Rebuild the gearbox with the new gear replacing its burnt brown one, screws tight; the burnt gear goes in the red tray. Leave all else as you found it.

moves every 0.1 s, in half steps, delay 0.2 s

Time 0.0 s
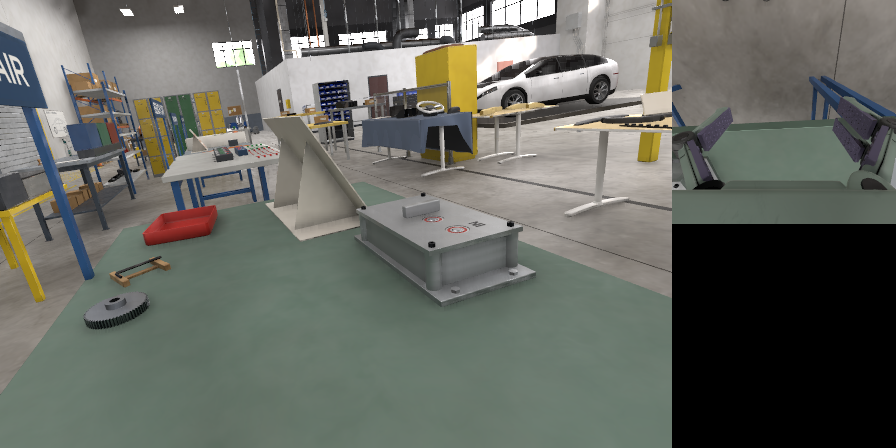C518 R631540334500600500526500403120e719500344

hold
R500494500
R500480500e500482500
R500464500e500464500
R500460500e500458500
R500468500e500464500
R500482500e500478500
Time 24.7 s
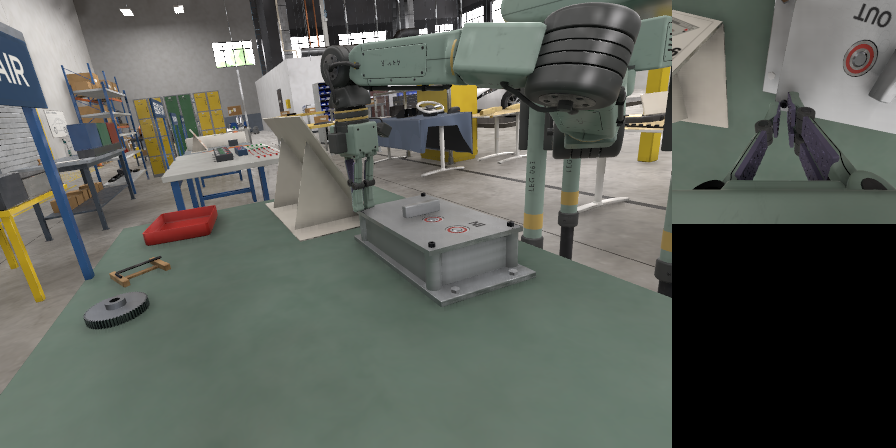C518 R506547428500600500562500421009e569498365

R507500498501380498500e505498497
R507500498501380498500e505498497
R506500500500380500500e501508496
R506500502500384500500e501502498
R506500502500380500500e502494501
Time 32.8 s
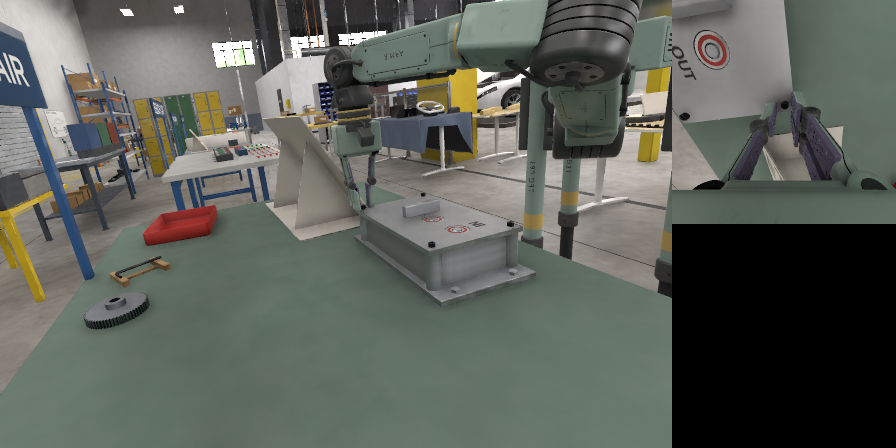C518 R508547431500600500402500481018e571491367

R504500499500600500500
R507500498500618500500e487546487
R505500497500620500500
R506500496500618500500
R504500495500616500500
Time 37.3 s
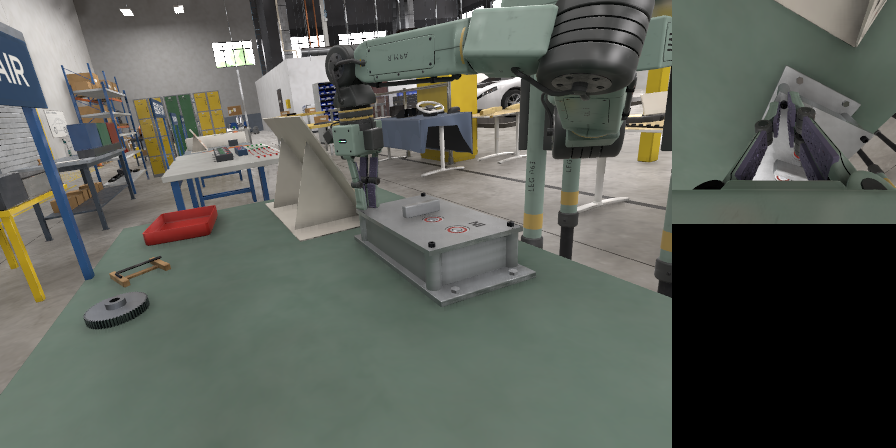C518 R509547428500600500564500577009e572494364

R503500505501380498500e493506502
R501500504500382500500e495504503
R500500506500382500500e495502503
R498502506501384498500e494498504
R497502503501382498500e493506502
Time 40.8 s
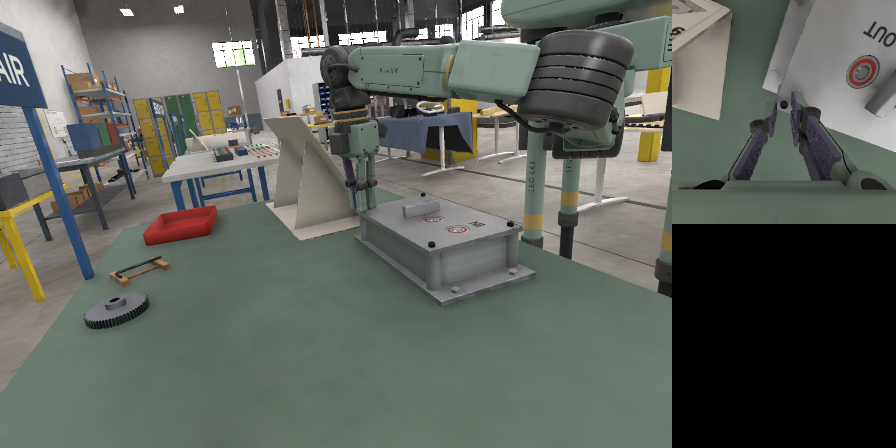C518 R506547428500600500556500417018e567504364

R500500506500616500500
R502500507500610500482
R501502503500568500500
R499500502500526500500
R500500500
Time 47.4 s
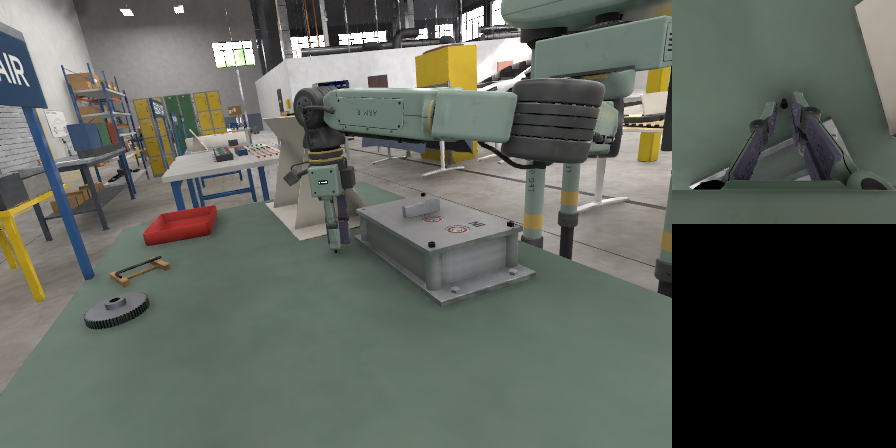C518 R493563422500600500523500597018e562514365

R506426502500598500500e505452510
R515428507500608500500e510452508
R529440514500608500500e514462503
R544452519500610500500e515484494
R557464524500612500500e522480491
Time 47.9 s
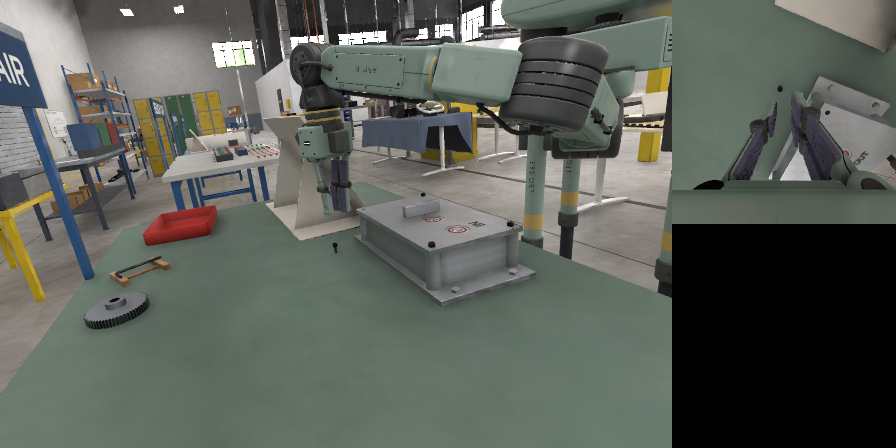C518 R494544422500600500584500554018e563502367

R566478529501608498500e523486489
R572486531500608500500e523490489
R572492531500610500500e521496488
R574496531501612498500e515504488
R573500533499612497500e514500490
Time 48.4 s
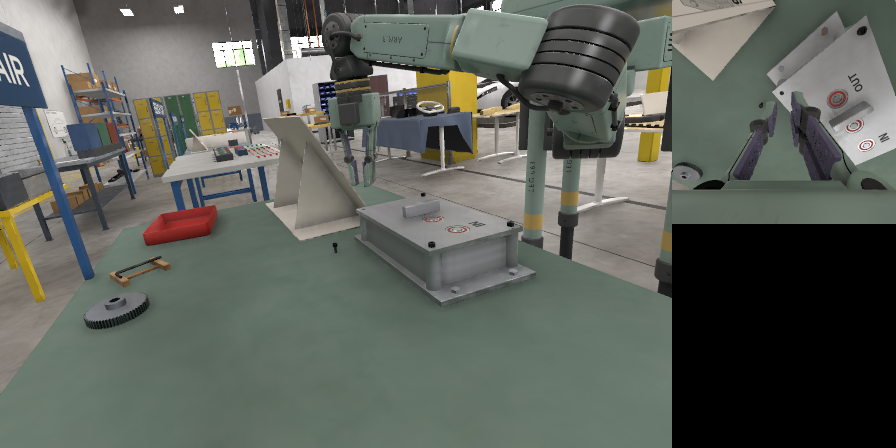C518 R510535429499600500590501455018e569498365

R572502531498608499500e518492491
R572502531501606498500e511500493
R569504532501610498500e506504494
R553522524501612498500e497518495
R535540514501606498500e500520494
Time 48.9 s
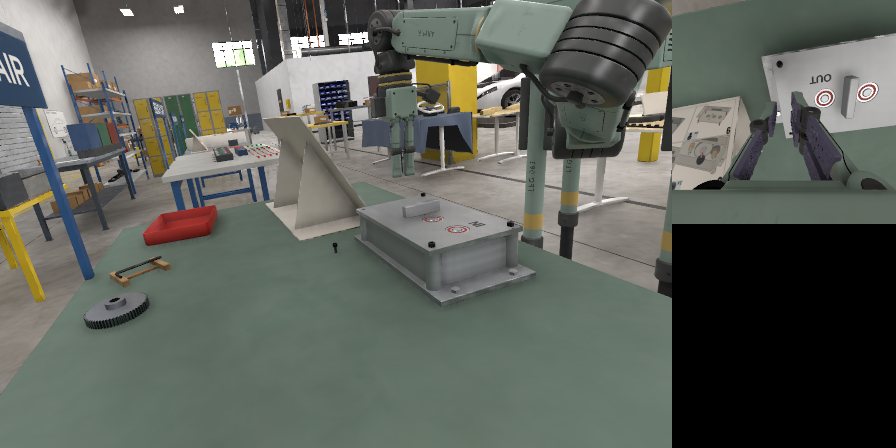C518 R528534437499600499517499401018e574497362

R516542508501586498500e496524494
R506532502501558498500
R502520501500532500500
R500510500
R500502500500500500500
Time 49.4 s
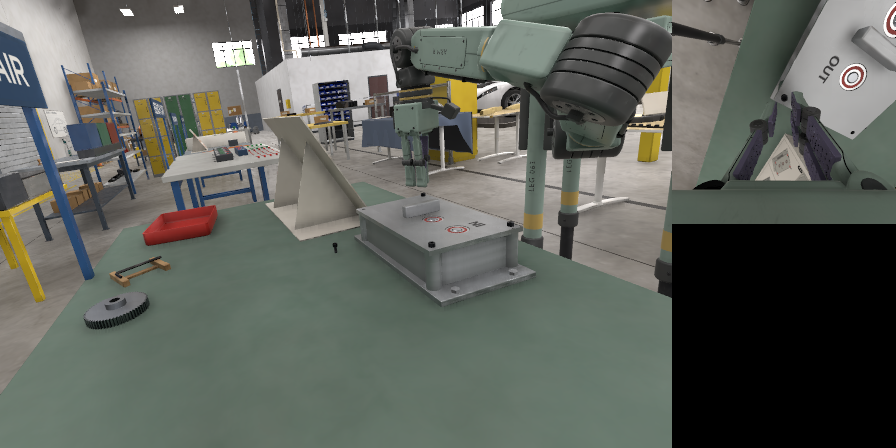C518 R539543441500600500429500430018e573503360

hold
hold
hold
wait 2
R497510501
R497518501
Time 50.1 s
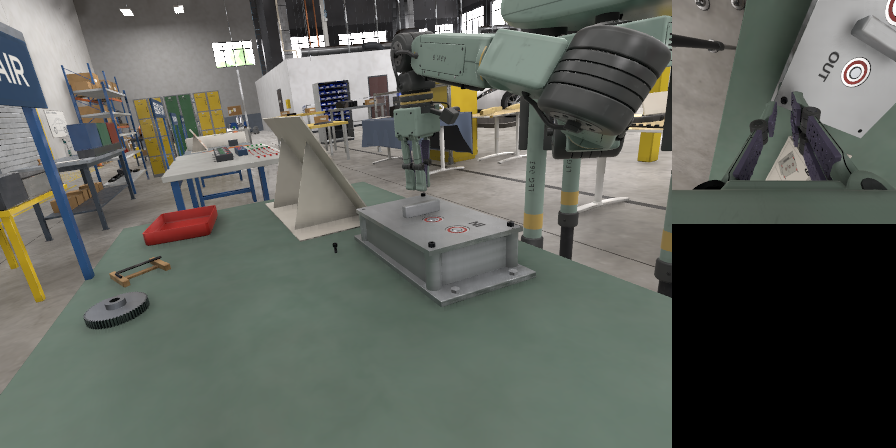C518 R539544441500600500426500433018e572504360

R499518502
R500512500500500500482
hold
hold
hold
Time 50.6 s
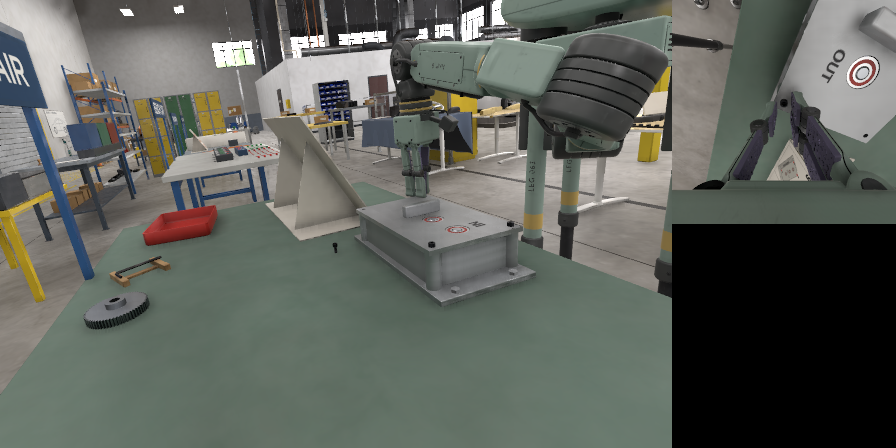C518 R539547442500600500426500433015e572506360

R500500500
hold
R500500500500492500500
R499500497500452500500
R497500495500406500500
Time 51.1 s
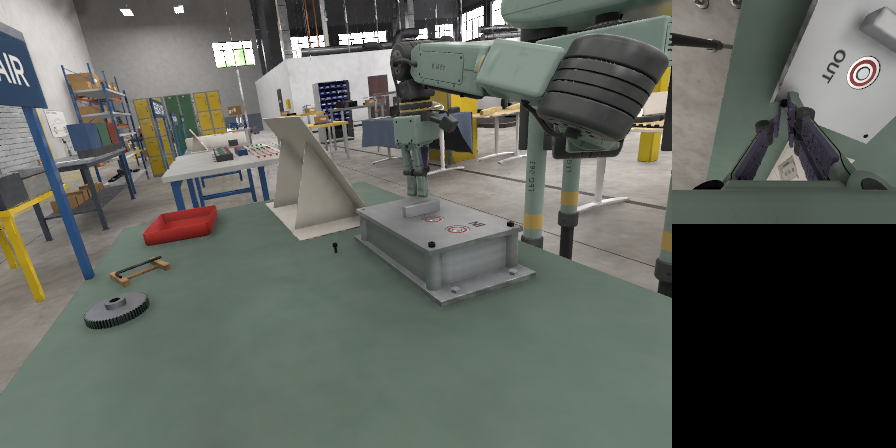C518 R539547442500600500427500432008e572506360

R498500493500386500500e537436502
R498500493500382500500e534442505
R500500494500380500500e520470503
R502500494501380498500e507498498
R504500495501382498500e509494499
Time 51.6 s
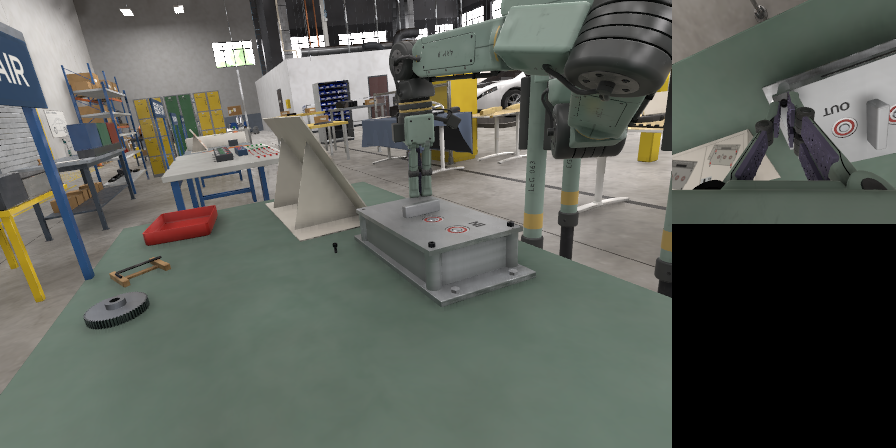C518 R538547440500600500509500400008e579495360

R504500495500382500500e511492499
R505500497500380500500e505500497
R505500497500380500500e511490499
R506500500500382500500e508490501
R506500502500382500500e499506497
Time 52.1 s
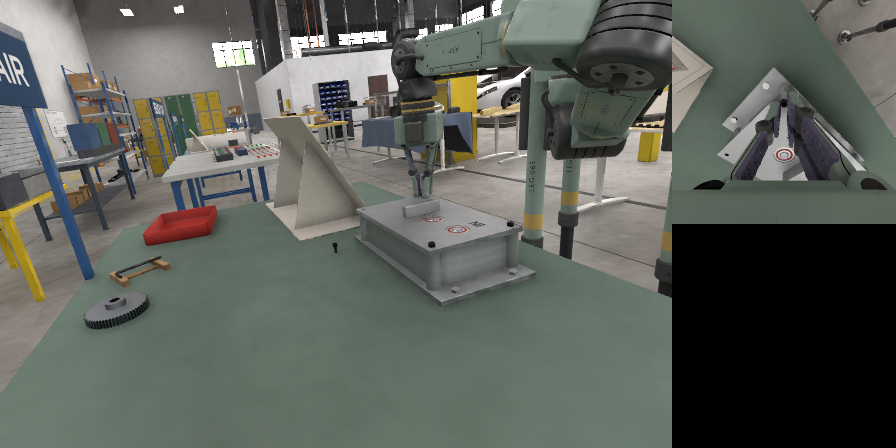C518 R539547439500600500590500456008e582493359

R505500504500382500500e497506497
R505500504500382500500e504492501
R503500505502384501500e502498501
R503500505502386501500e500500500
R500500506500386500500e499492504
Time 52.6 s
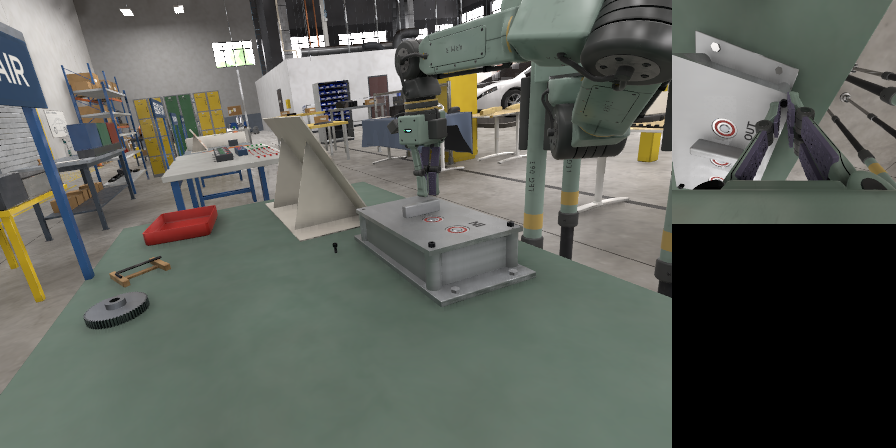C518 R541547439500600500572500569008e583492359

R500502506500386500500e499494504
R498502506500386500500e493504502
R496502505500382500500e487512500
R496502505500380500500e485514499
R494502504500380500500e493502502
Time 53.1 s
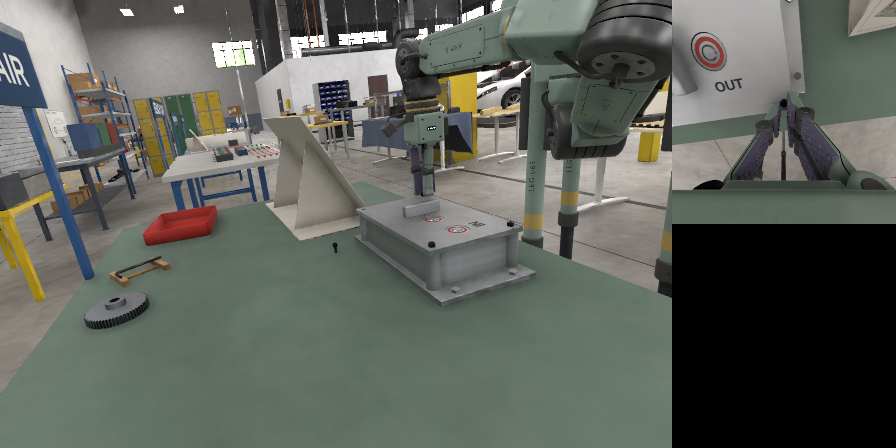C518 R542547441500600500473500596008e582491360

R492502504500382500500e497496503
R493502502500384500510e503488505
R496502501500422500500e501492503
R498502499500468500500
hold
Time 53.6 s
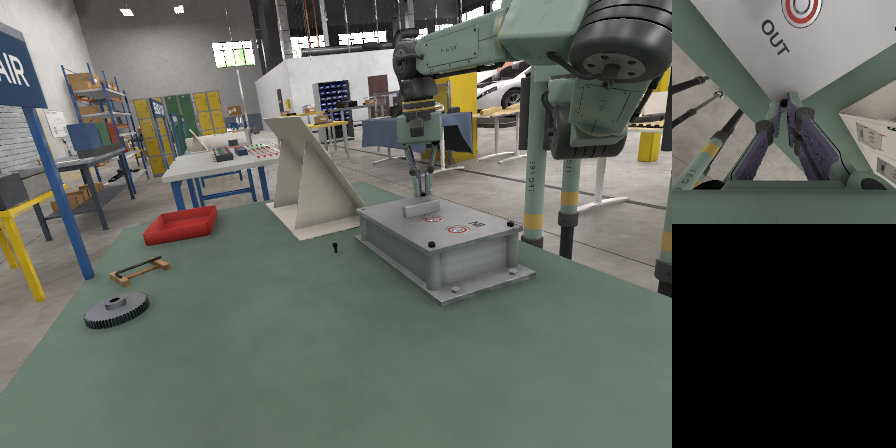C518 R540547442500600500402500521009e581491361

hold
hold
R503498499499550502500
R505498497499600502500e475558487
R505500497500618500500
R504502495498620499500
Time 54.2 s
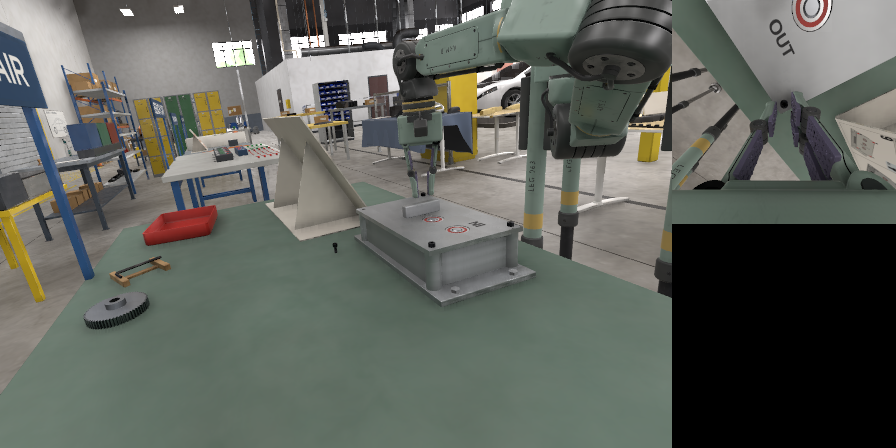C518 R540547442500600500404500529018e580493361

R502502494498618499500e484536497
R502500494500618500500e503506497
R500500494500618500500e506504496
R500500494500616500500e503504497
R498500493500620500500e505500497
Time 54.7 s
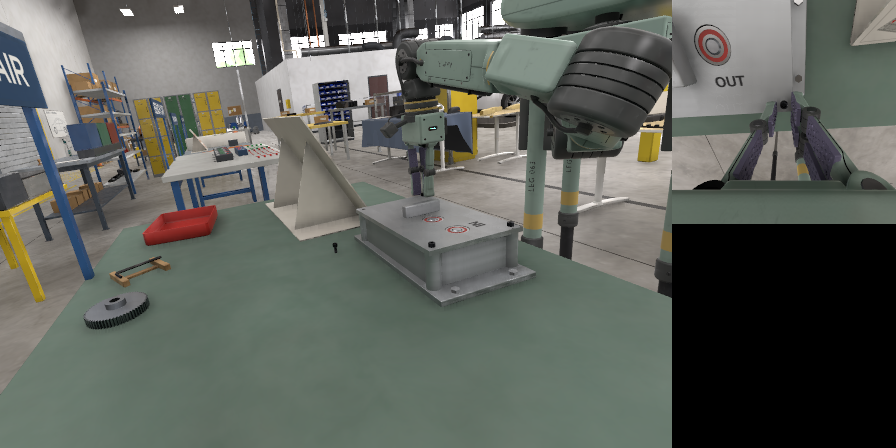C518 R541547441500600500474500597018e575505359

R496500494500620500500e505498497
R495500496500620500500e500502500
R495500496500618500500e502496501
R494500498499618502500e506486500
R494500500499620502500e502492501
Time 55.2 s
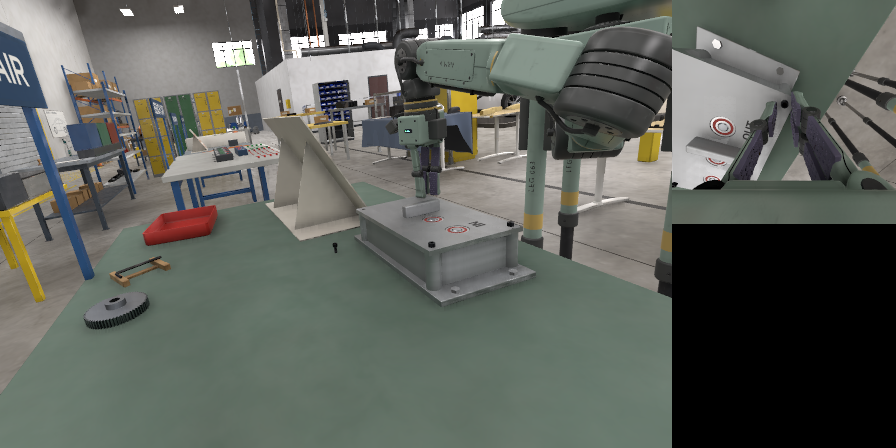C518 R541547439500600500576500565018e576506358

R493500502500618500500e495500503
R493500502500620500500e499494504
R494500504500618500500e499492502
R496500505500618500500e492502504
R498500506500620500500e497494503
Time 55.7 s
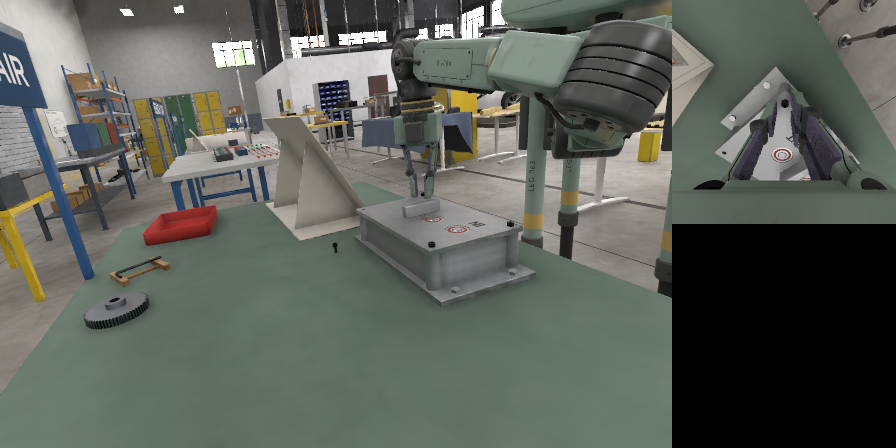C518 R539547439500600500587500450018e576504358

R498500506500620500500e492502504
R500500506500620500500e491506503
R500500506500618500500e499490504
R503500505499620502500e492506504
R504500506499610502482
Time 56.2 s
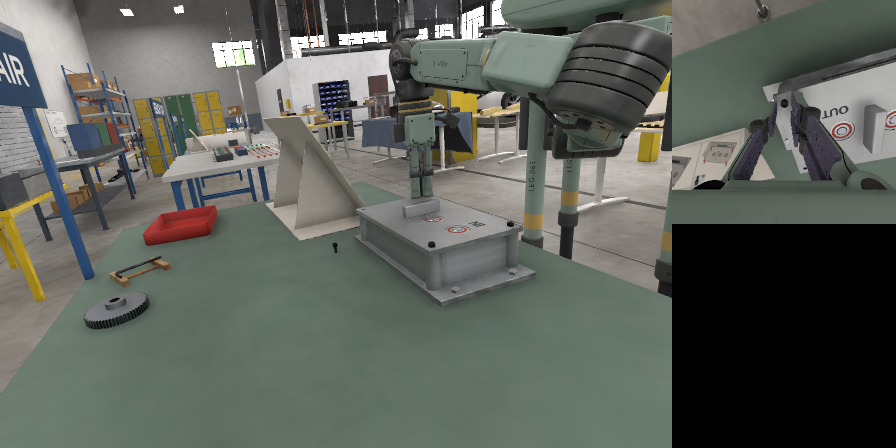C518 R538547441500600500493500400018e574504359

R503500503500568500500
R500500500
hold
hold
hold
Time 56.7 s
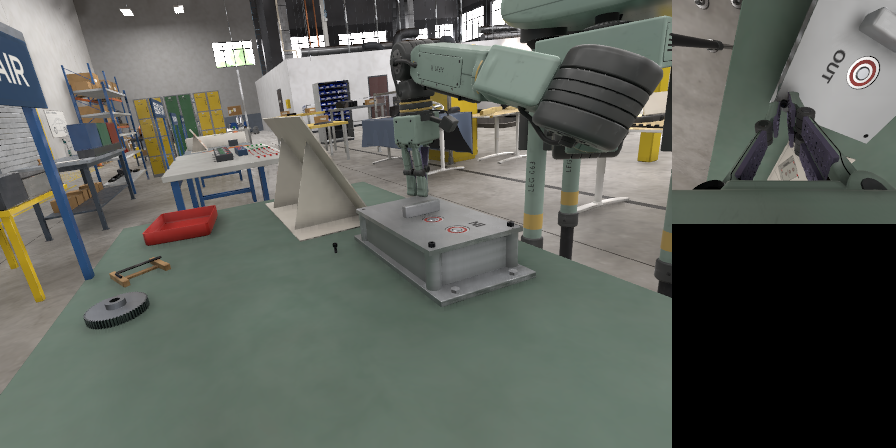C518 R539547442500600500426500433008e571508360

R500500500500492500500
R499500497500450500500
R497500495500406500500
R497500495500386500500e536438499
R498500493500382500500
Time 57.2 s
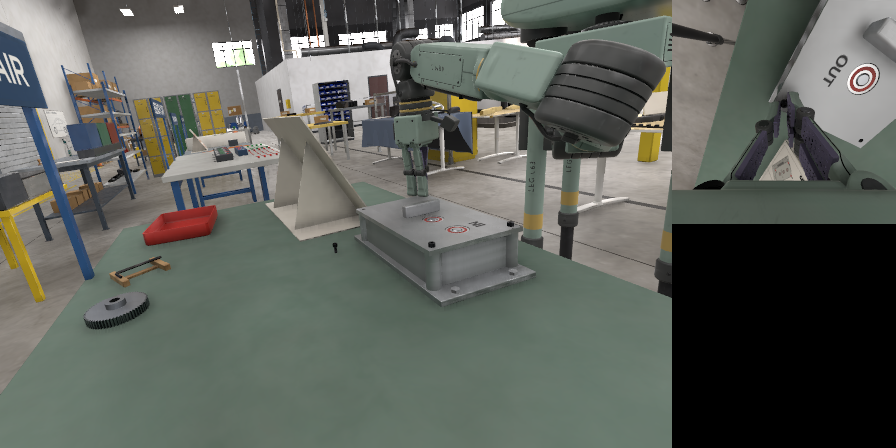C518 R539547441500600500438500422008e572506360

R500500494500380500500e527460503
R500500494500382500500e516478501
R502500494501382498500e511490499
R504500495500382500500e505500497
R503500497500380500500e507498498
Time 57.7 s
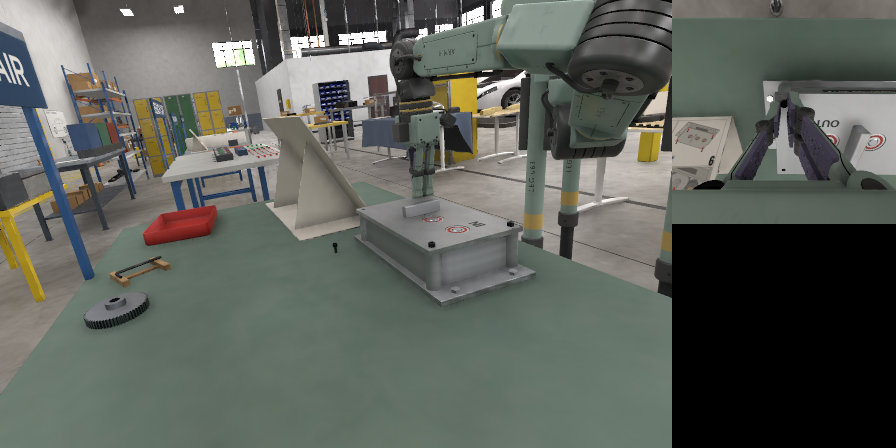C518 R538547440500600500543500409008e580494360

R505500497500382500500e507498498
R504500499500384500500e507494498
R506500500500384500500e508488501
R506502502500380500500e506492500
R505502504500380500500e500500500
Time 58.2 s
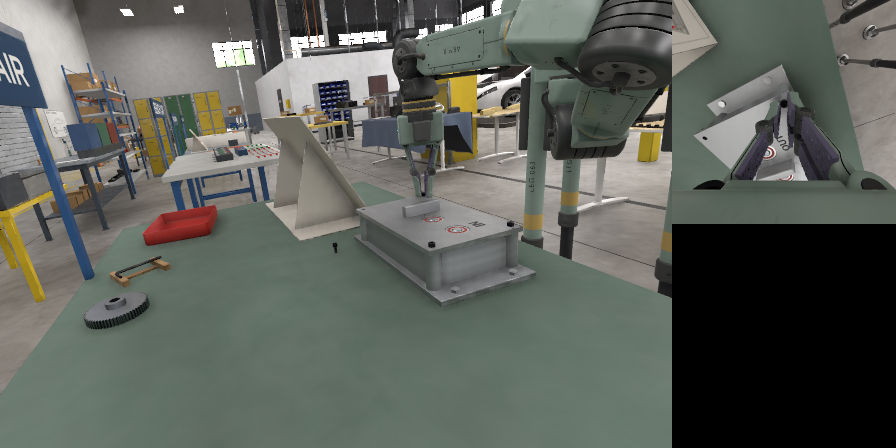C518 R540547439500600500600500498008e582493359

R503502503500382500500e498502499
R503502505500384500500e499496502
R501502504500386500500e497500501
R500502506500388500500e490510499
R498502506500384500500e495498503
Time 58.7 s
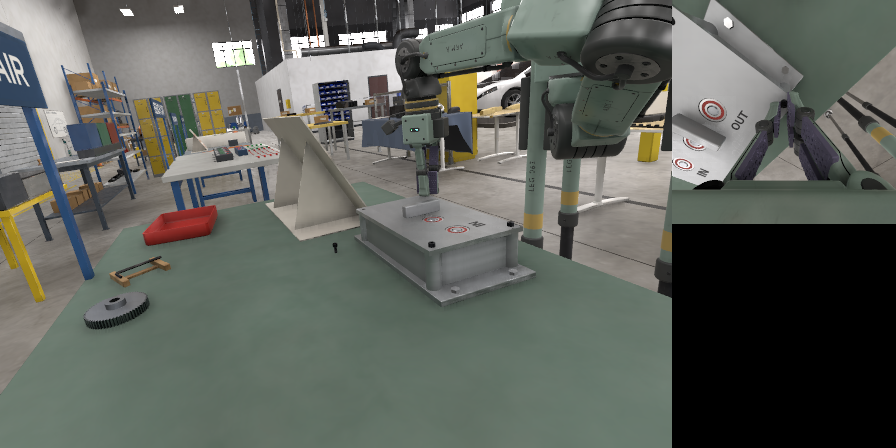C518 R541547440500600500546500589008e583491360

R498502506500384500500e497496503
R496502505500384500500e491506501
R494502504500380500500e485514499
R494502504500382500500e485516499
R493502502500384500510e499494504
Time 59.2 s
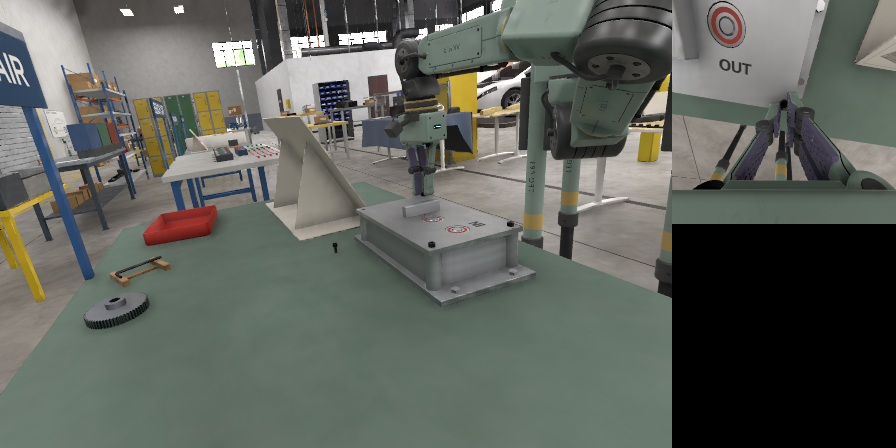C518 R541547441500600500442500582008e581492360

R496502501500420500500
R498502499500468500500
hold
hold
hold
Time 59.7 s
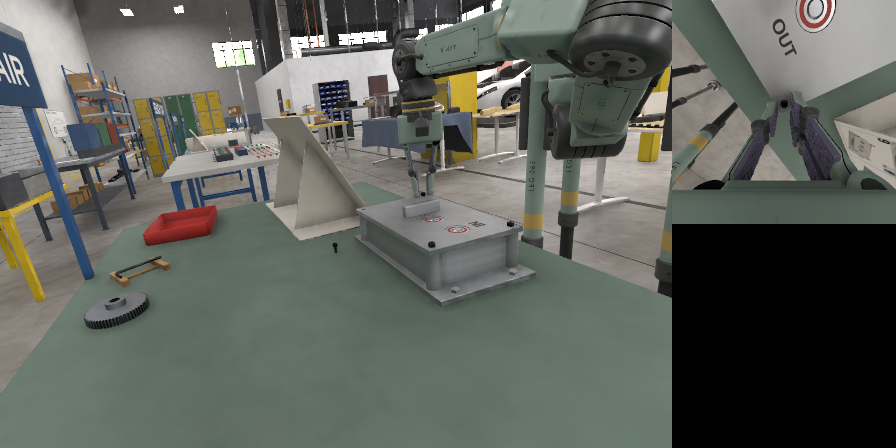C518 R540547442500600500401500515018e581490361

R503500499499550502500
R505500497499600502500e472560489
R505500497500616500500
R504500495500618500500
R504500495500618500500e489534494
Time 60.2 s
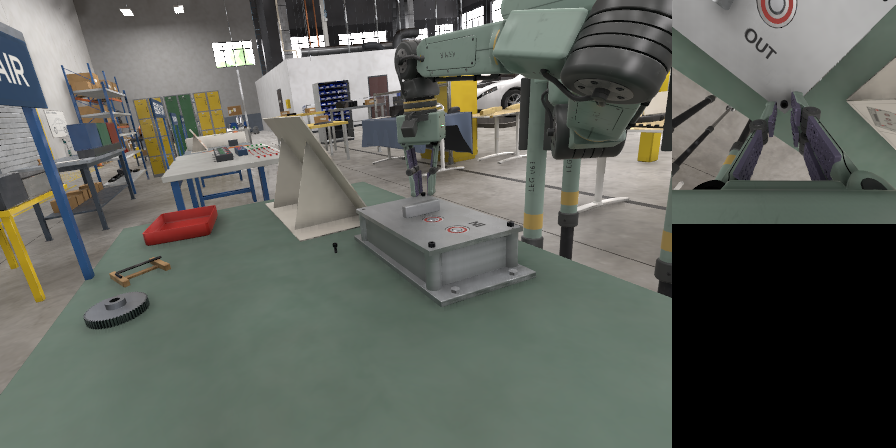C518 R541547442500600500419500559018e578496360

R502502494498618499500e499508497
R500502494498618499500e501504498
R498500493500618500500e503504499
R497500495500616500500e508496494
R497500495500618500500e505498497
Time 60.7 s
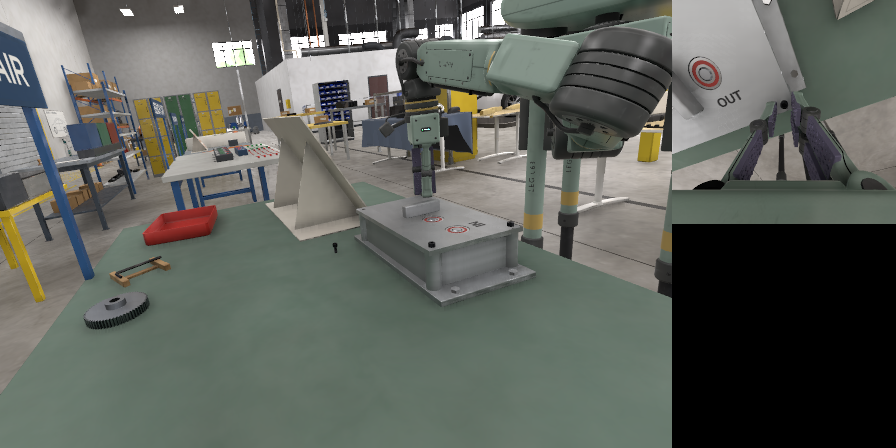C518 R541547440500600500508500600018e575505358

R495500496500620500500e501502498
R492500497500618500500e503496499
R494500498500616500500e506486500
R494498500500616500500e502492501
R493500502500618500500e498498499
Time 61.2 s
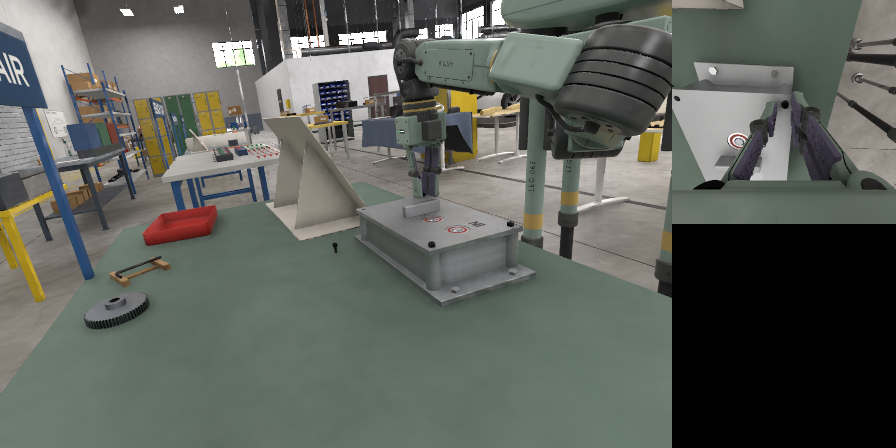C518 R540547439500600500597500526018e576505358

R495502503500622500500e499494502
R495500503500620500500e496494505
R496498505500616500500e492502504
R498500506500618500500e497494503
R498500506500618500500e495498503
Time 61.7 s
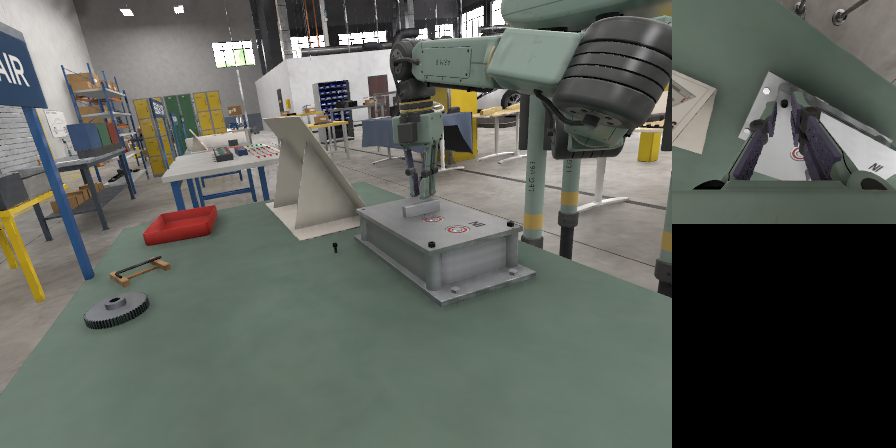C518 R538547439500600500565500424018e576503359

R500500506500620500500e491506503
R500500506500618500500e494498504
R503500505500616500500e491510501
R504500506500612500482
R503502503500570500500
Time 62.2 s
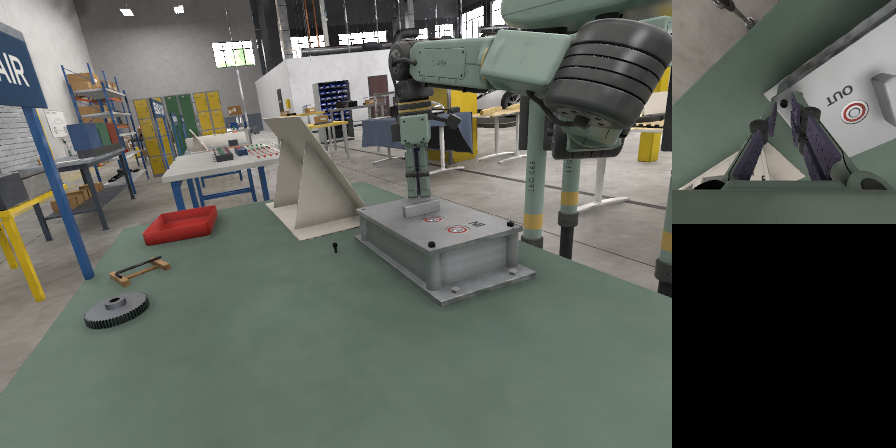C518 R538547441500600500471500404018e574503360

R500500500500524500500
hold
R500500500
R500502500500500500500
hold
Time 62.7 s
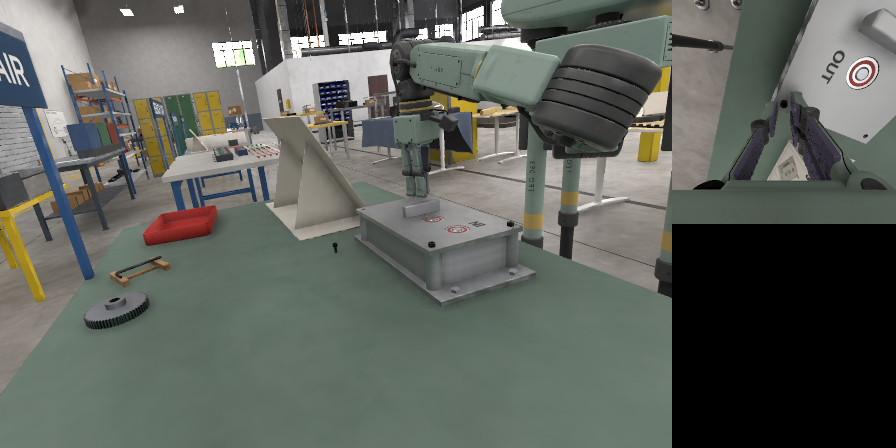C518 R539547442500600500426500433013e571508360

hold
hold
hold
R500500500500492500500
R499500497500450500500e518470498
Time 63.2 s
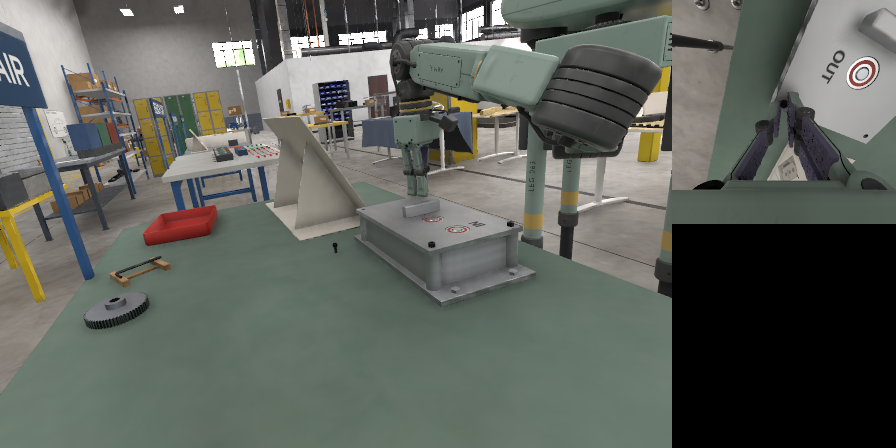C518 R539547442500600500426500433008e571508360

R497500497500406500500
R497500495500386500500
R497500495500382500500
R500502494500382500500e527462501
R500502494500382500500e521474501
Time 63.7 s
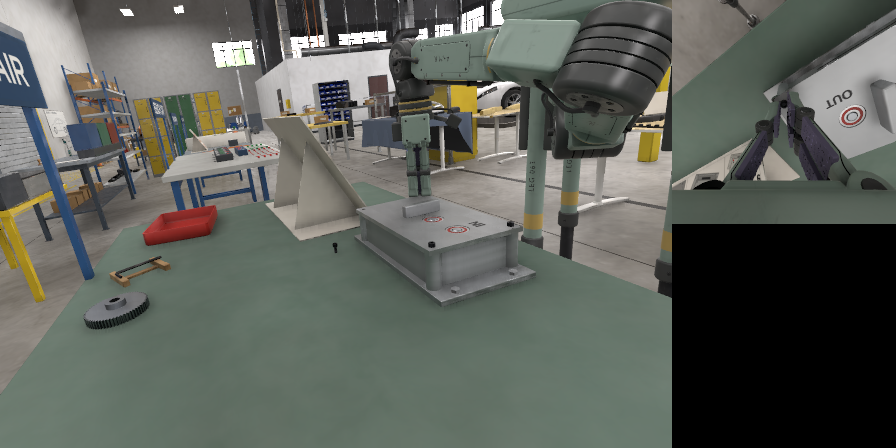C518 R538547441500600500488500401008e576499360

R502502494500382500500e511490499
R504502495500382500500e505502497
R503502497500382500500e507498498
R505502497500380500500e507498498
R504502499500382500500e507496498
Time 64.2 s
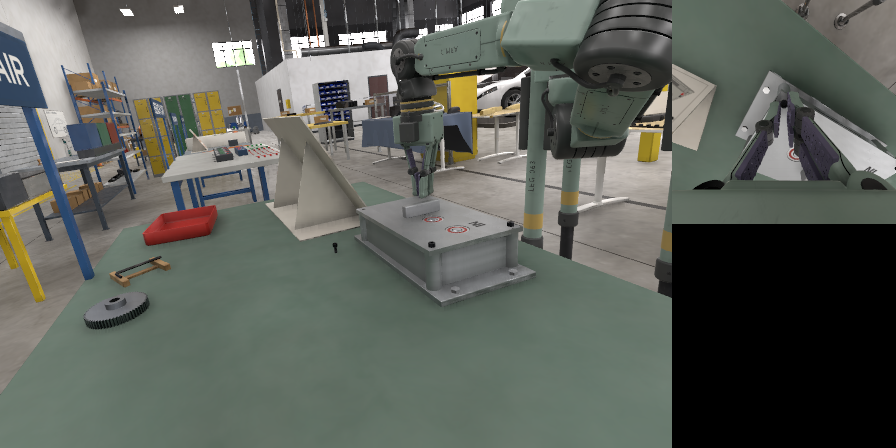C518 R539547439500600500584500446008e581493359

R504502499500382500500e508490501
R506502502500382500500e504496499
R505502504500382500500e500500500
R503502503500384500500e497502501
R503502505500386500500e497498501
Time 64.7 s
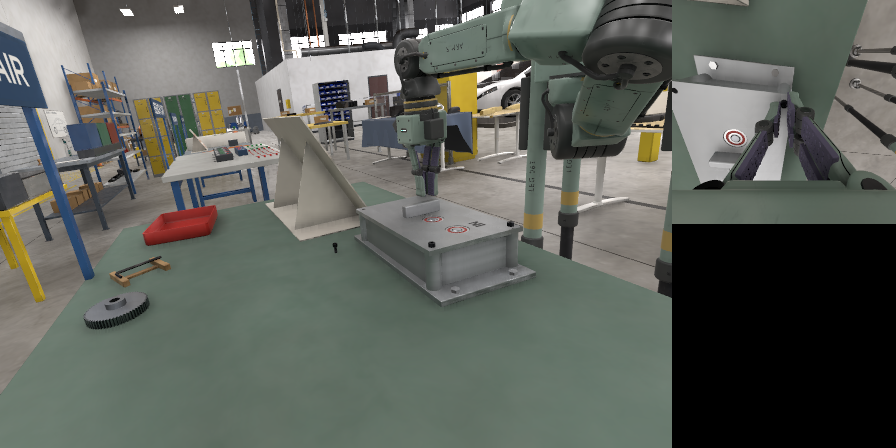C518 R541547439500600500591500542008e583491359

R503502505500388500500e496502501
R500502506500386500500e489508501
R498502506500386500500e487512500
R498502506500386500500e495498503
R496502505500382500500e495498503
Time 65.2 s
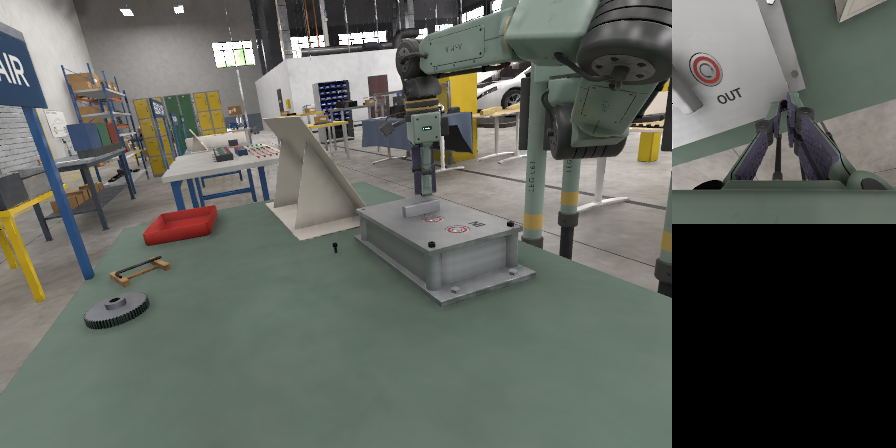C518 R541547440500600500494500600008e582492360

R496502505500380500500e489508501
R494502504500382500500e485516499
R495502503500382500510e499494504
R496502501500424500500
R498504499500470500500
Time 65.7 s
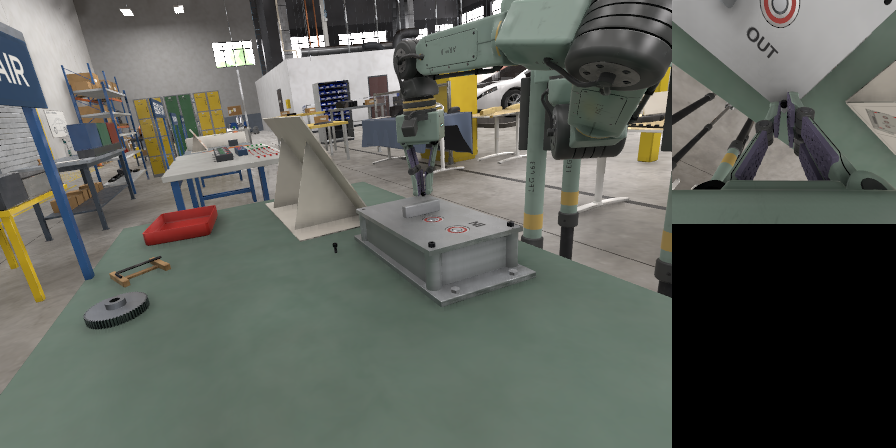C518 R540547442500600500407500538008e579493361

hold
R500500500
hold
hold
hold
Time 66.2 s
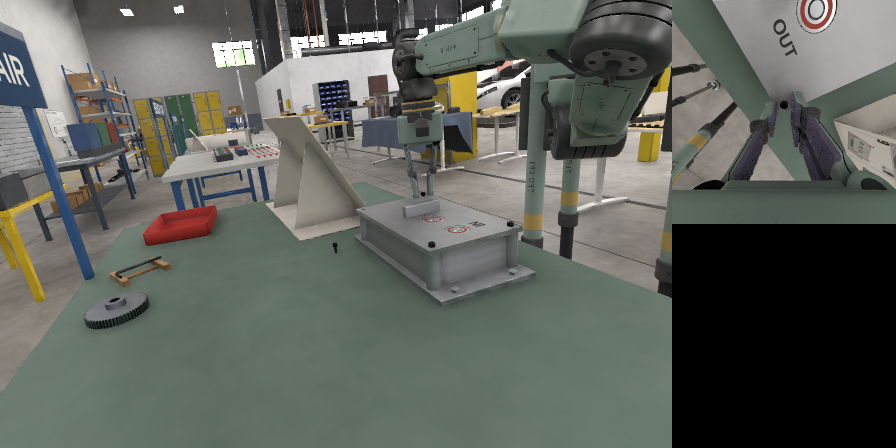C518 R540547442500600500401500515018e581490361

R503500499500550500500
R505500497500600500500e473560487
R505500497500620500500
R504500495500616500500
R504500495500620500500e487536494
R502502494500618500500e501510496
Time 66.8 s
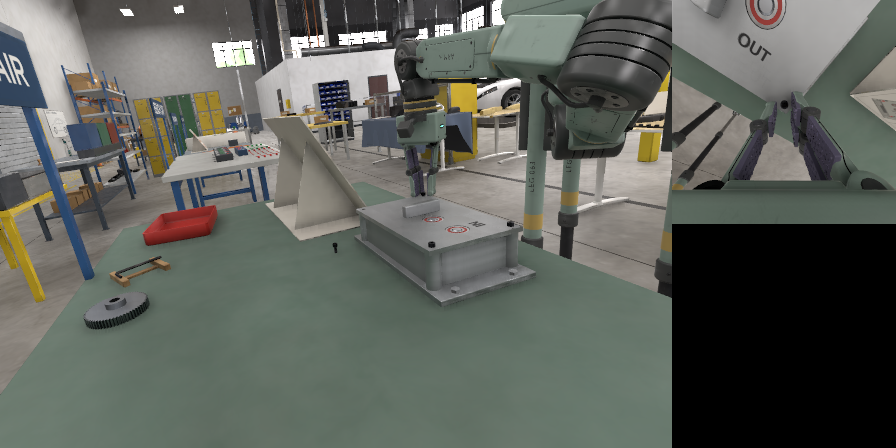C518 R541547441500600500426500567018e576500359

R500500494500616500500e501510496
R498500493500618500500e501510496
R496500494500620500500e503502497
R497500495500620500500e507494498
R497500497499618502500e504494499
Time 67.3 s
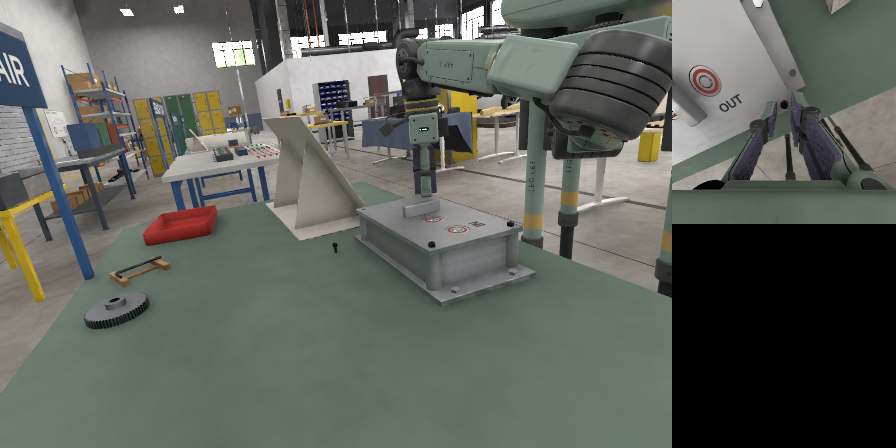C518 R541547440500600500517500598018e575506358

R495500496499620502500e504492499
R492500497500620500500e502494501
R492500499500620500500e501492503
R493500502500616500500e499492504
R495500503500620500500e498490506
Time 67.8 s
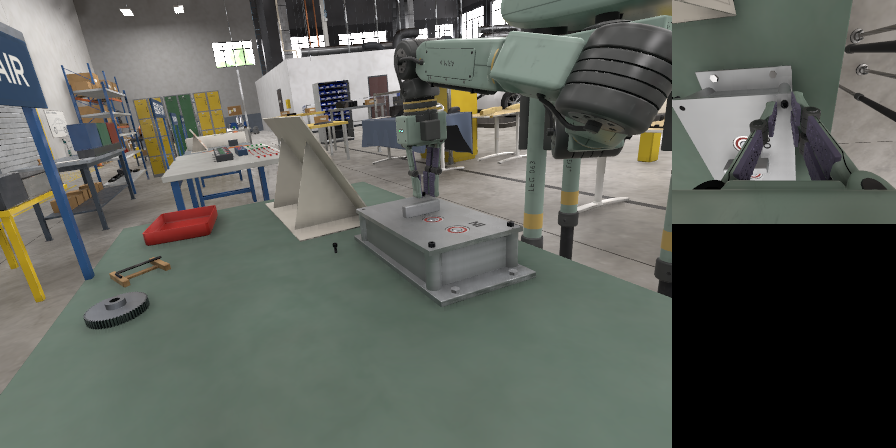C518 R540547439500600500599500514018e576504358

R497500503500620500500e499492504
R496500505500618500500e492502504
R496500505500616500500e492502504
R498500506500618500500e492500504
R500500506500620500500e492500504
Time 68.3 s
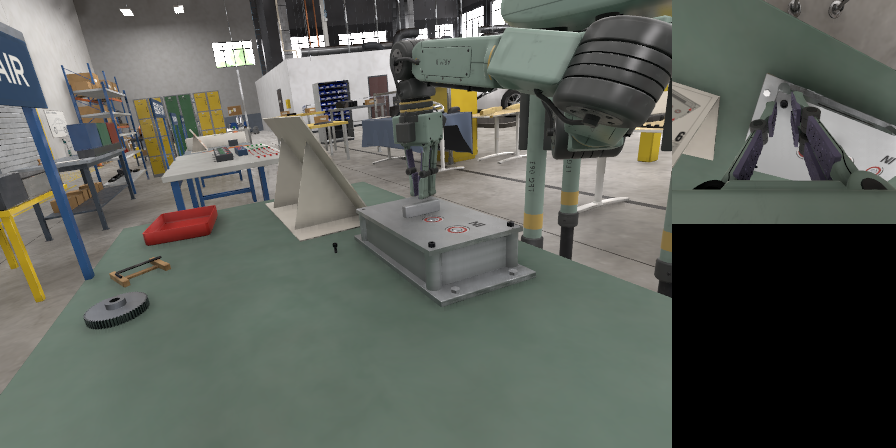C518 R538547440500600500556500417018e575503359

R502500507500618500500e495500503
R503500505500618500500e491510503
R503500505499610502482
R503502505500570500500
R502500501500526500500
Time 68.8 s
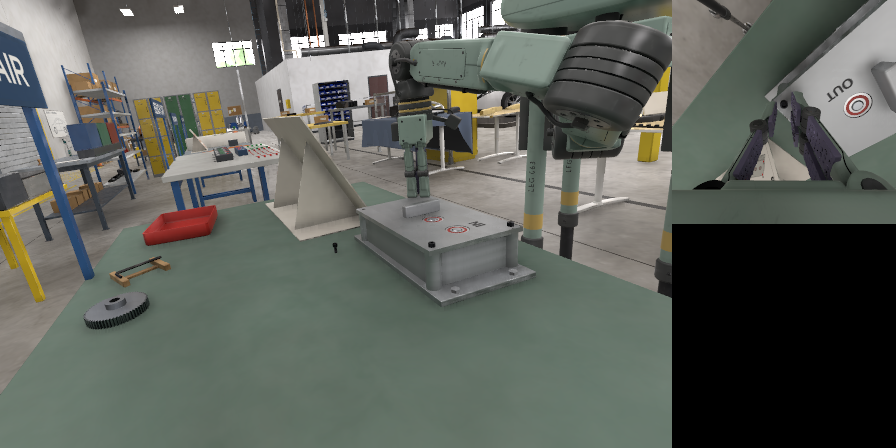C518 R538547441500600500450500413018e573504360

hold
R500498500
hold
R500498500500492500500
R499498497500450500500e518468498
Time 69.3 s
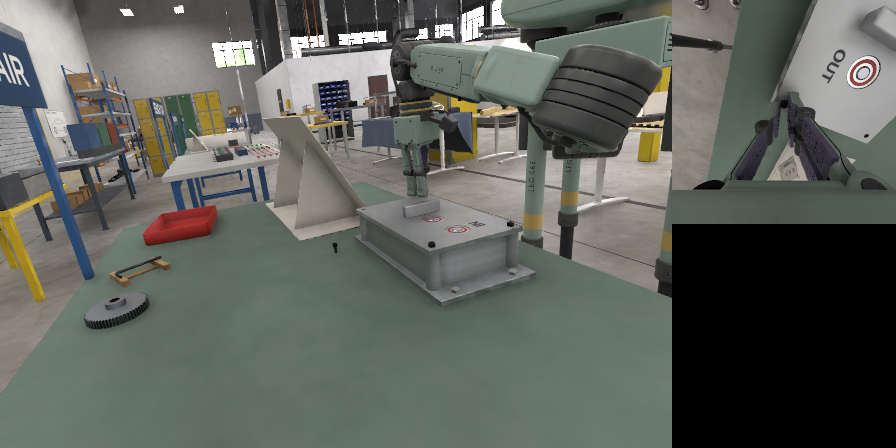C518 R539547442500600500426500433009e571508360

R497498495500406500500
R497498495500386500500
R498498493500380500500
R500498494500380500500e527460503
R502498494500382500500e516480501
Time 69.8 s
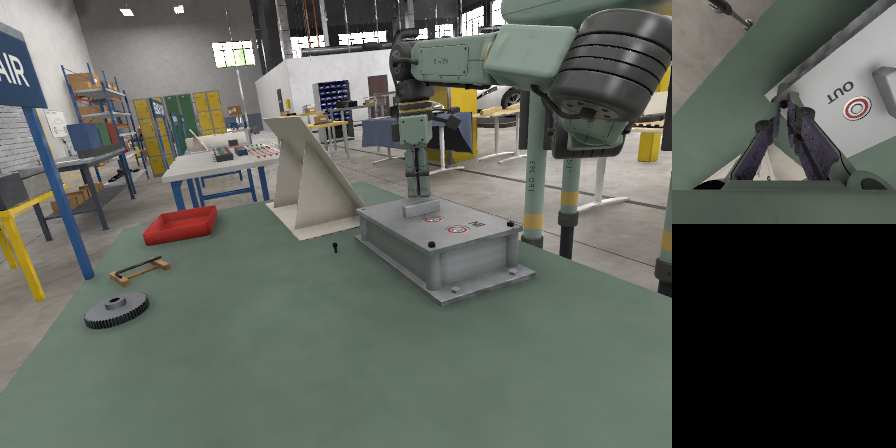C518 R538547441500600500476500403008e576499360

R502498494500382500500e511492498
R504498495500382500500e507496498
R505500497500380500500e509492499
R505500497500382500500e509494499
R504500499500382500500e503502497
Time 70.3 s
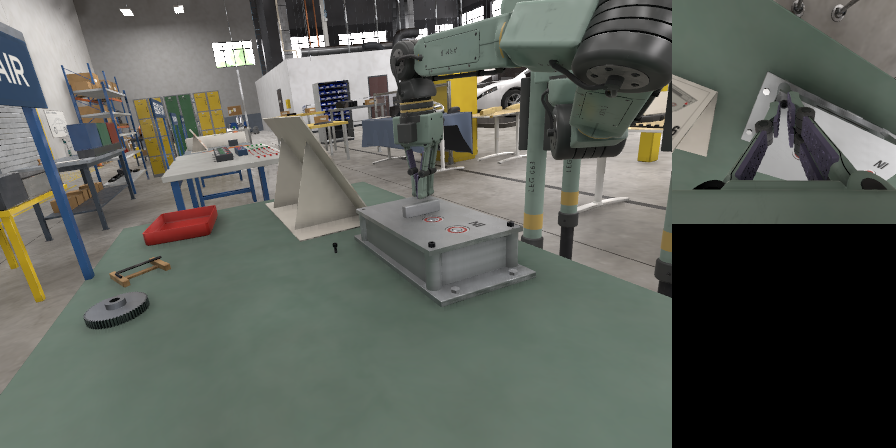C518 R539547439500600500578500437008e581494360

R506500500502382501500e510490501
R506500502502384501500e508490501
R505500504500382500500e496504499
R503500505500384500500e496502501
R503500505502384501500e503494503
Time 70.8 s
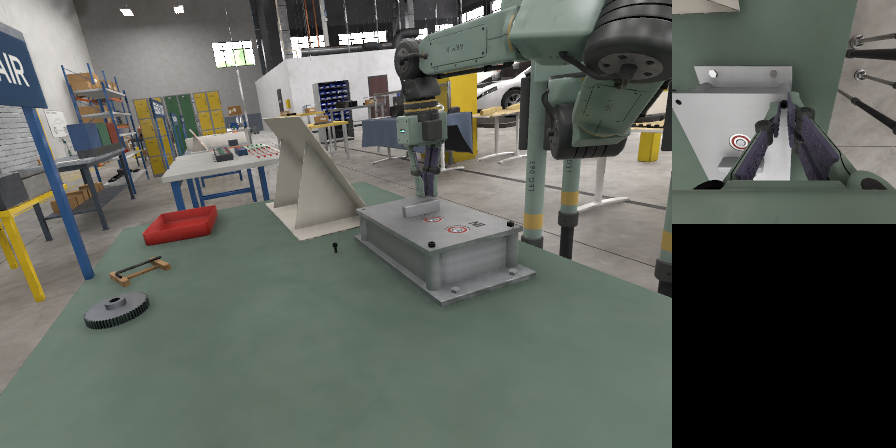C518 R541547439500600500591500542008e583491359

R500500506502384501500e499498502
R500500506500386500500e491506501
R498500506500386500500e489508501
R496500505500384500500e495498503
R496500505500380500500e494496504
